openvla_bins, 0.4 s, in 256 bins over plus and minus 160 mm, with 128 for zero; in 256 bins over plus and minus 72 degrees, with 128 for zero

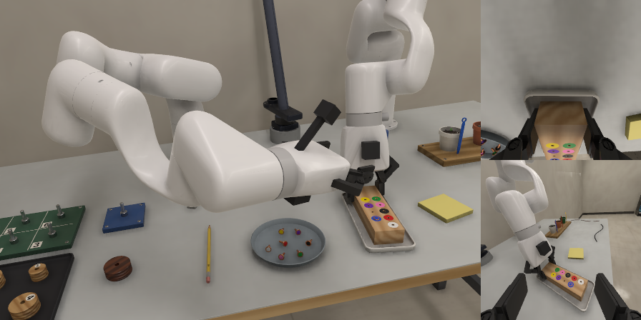R 177 3 636, 80 -11 60, 58 44 -69, 89. L 284 69 845, 8 98 18, 100 -7 -3, 56. Camera 482, -8 -90 -43

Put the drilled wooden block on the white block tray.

128 128 128 128 128 128 255 128 129 128 128 129 129 191
